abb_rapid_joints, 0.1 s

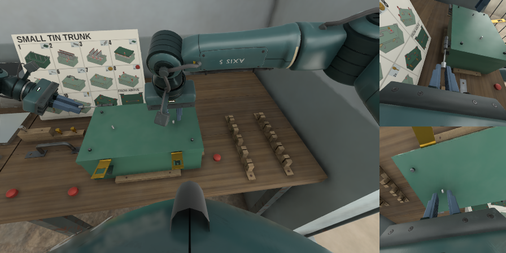R joints 98 9 -97 95 -97 81 -99, 451 48 948, 26 4 -97, -12 99 0, 22. L joints 74 55 -84 45 144 -88 77, 536 376 903, 8 -82 -57, -100 -9 0, 12. Torso joints 361. Base. Head 0 48. Camera 108 0 1287, 67 0 -74, 0 -100 0
T_ROB_R: MoveAbsJ [98.1,8.7,-96.5,95.5,-97.5,81.1,-99.1], vmax, fine, tool0;
T_ROB_R: g_MoveTo 22.0;
T_ROB_L: MoveAbsJ [73.5,55.4,-83.8,45.2,143.6,-87.6,77.3], vmax, fine, tool0;
T_ROB_L: g_MoveTo 11.6;
Set_torso [360.7];
Set_base [0.0,0.0,0.0];
Set_head [0.0,48.1];

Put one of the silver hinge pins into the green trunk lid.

T_ROB_L: MoveAbsJ [73.5,55.6,-83.7,45.8,143.6,-87.2,77.6], vmax, fine, tool0;
T_ROB_L: g_MoveTo 0.0;
Set_base [0.1,0.0,0.0];
Set_head [0.1,48.0];
